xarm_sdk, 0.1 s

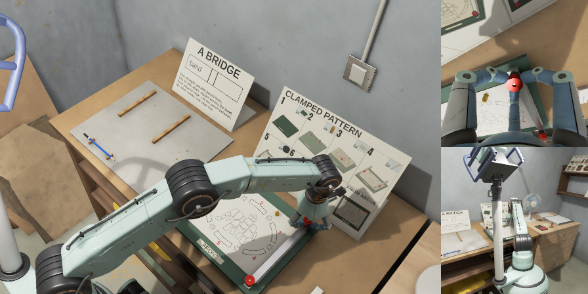R 570 -271 44, 1 -1 -100, -78 -63 0, 22, tips 0 -19 132, 17 10 132, -16 9 132. Base. Camera -44 -522 1147, 44 45 -78, 72 -70 1
arm.set_servo_cartesian([570.1, -270.8, 44.1, -179.8, -0.6, -50.9])
arm.set_gripper_position(130)
arm.move_thumb(0.0, -19.2, 131.9)
arm.move_index(16.6, 9.9, 132.1)
arm.move_middle(-15.8, 8.9, 131.6)
base.move(0.0, 0.0, 0.0)

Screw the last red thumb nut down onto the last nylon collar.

arm.set_servo_cartesian([570.2, -270.7, 44.1, -179.8, -0.7, -80.6])
arm.set_gripper_position(41)
arm.move_thumb(0.0, -16.7, 130.4)
arm.move_index(12.1, 7.9, 129.6)
arm.move_middle(-12.2, 6.5, 129.1)
base.move(0.0, -0.1, 0.0)
